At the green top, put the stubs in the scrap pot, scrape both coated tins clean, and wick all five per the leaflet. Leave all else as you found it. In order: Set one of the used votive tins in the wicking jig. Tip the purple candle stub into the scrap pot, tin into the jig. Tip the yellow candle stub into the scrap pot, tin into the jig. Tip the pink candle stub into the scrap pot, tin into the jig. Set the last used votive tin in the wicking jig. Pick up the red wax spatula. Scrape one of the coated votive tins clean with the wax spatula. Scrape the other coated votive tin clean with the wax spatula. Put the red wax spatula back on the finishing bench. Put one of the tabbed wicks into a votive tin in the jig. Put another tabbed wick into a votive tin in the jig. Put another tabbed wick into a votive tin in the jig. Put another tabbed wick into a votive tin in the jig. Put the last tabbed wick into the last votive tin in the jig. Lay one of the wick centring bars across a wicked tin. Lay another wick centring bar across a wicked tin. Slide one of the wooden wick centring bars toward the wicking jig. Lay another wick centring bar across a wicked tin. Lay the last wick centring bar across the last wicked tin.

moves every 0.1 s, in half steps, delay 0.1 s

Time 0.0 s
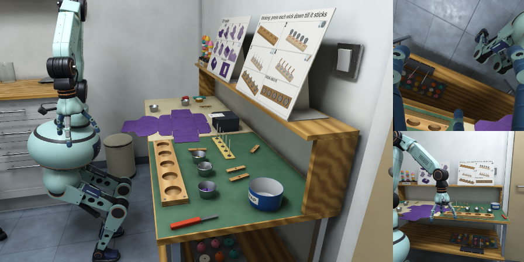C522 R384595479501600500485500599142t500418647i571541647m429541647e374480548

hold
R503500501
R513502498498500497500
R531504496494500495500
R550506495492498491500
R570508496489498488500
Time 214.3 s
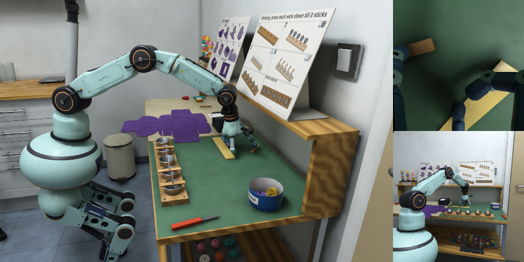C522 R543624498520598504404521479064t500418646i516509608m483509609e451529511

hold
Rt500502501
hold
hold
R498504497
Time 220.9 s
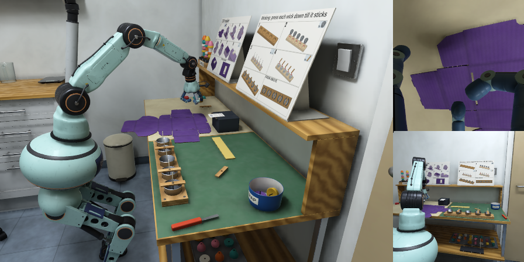C522 R497608620510598516445519418063t500418647i516509608m483509609e428509559

R532550599503486498500
R531548595503486498500
R524538571502490499500
R516528548502492499500
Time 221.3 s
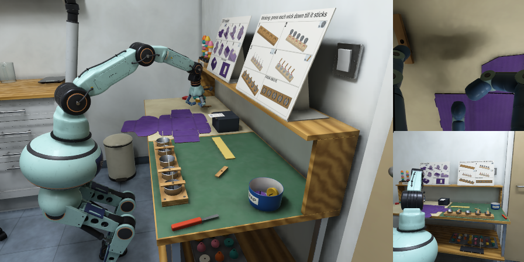C522 R504619641509598518454520414063t500418647i516509608m483509609e435531573

R510512522
hold
R502500499
hold
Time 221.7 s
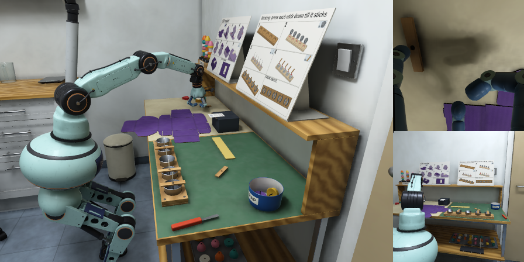C522 R505621646509598518456520412063t500418647i516509608m483509609e437541577

hold
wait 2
R503500501
hold
hold
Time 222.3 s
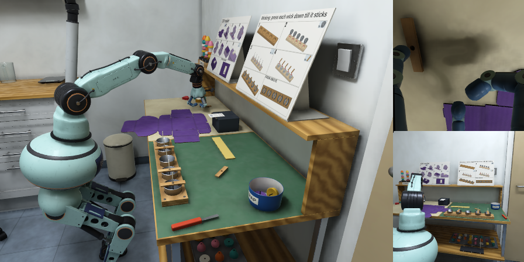C522 R505621646509598518456521413063t500418647i516509608m483509609e437541577

hold
R502504499
R502508499
R502512499
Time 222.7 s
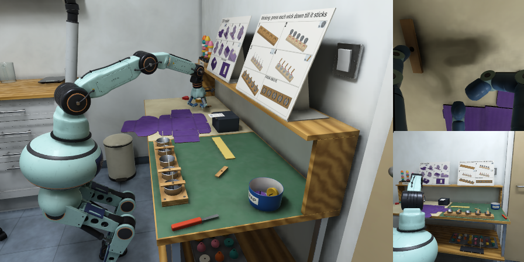C522 R506622645509598518456521413063t500418647i516509608m483509609e437541577

R502514499
R502514499
R500510500
R499508498
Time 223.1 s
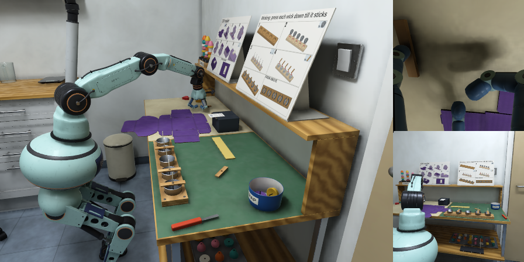C522 R506624645509598519456521413064t500418647i516509608m483509609e437542577

hold
hold
hold
R494504502
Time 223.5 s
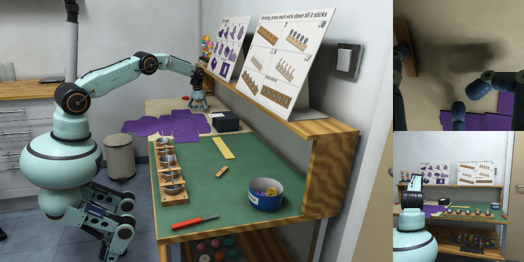C522 R506624645510598519456522413065t500417646i516509608m483509609e437542577

R487504499
R476502497498498501500
R466502497t500503501
R456502496498496501500
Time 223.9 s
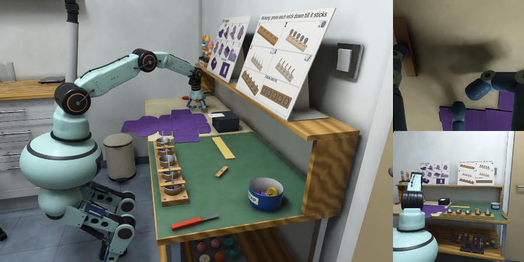C522 R503625645510598520457522412065t500416646i516509608m483509609e436538577

R452502497498496501500
R449502496498496501500
R449502496498494501500
R449502496
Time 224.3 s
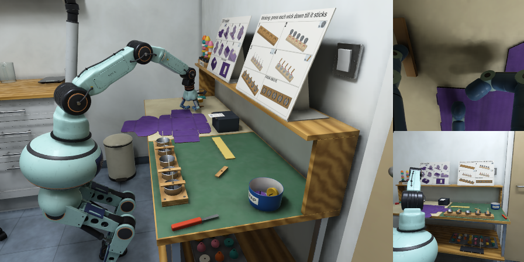C522 R492625644509598520459522411065t500416646i516509608m483509609e432529575

R449502496497496502500
R449502496498496501500
R449502496498494501500
R449500496
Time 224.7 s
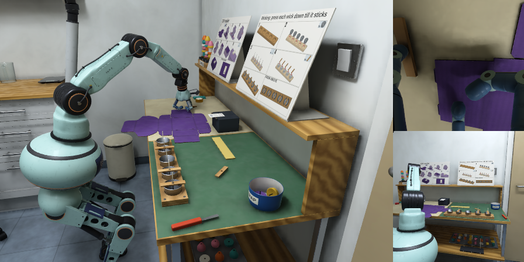C522 R481625643509598520462522410065t500416646i516509608m483509609e427521574

R452502497498496501500
R450502498498496501500
R449502496498494501500
R456502496
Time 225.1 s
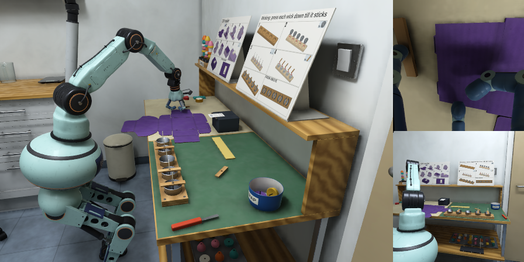C522 R470625643508598520465522409065t500416646i516509608m483509609e423515573

R462502497498496501500
R472502498
R482502498
R491502501
